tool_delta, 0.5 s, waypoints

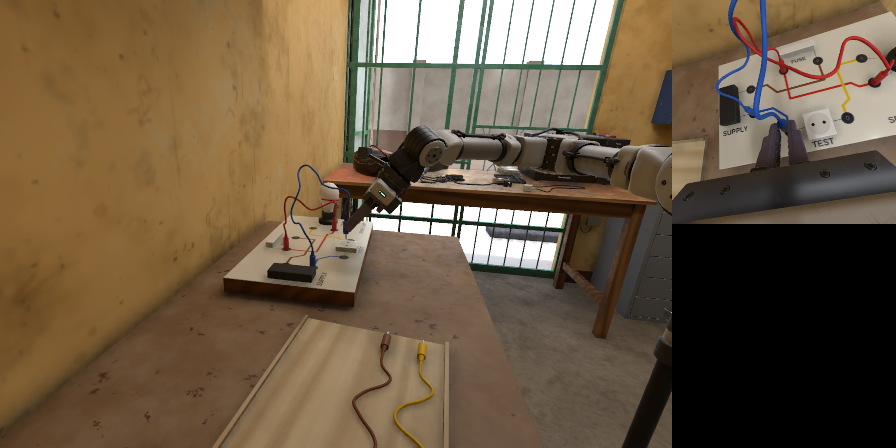R 39 244 749, -62 78 9, 19 4 98, 11. Base. Camera 360, 1 31 95, 100 -3 0

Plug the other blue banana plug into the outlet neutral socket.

R477502528500506494489 B500500500
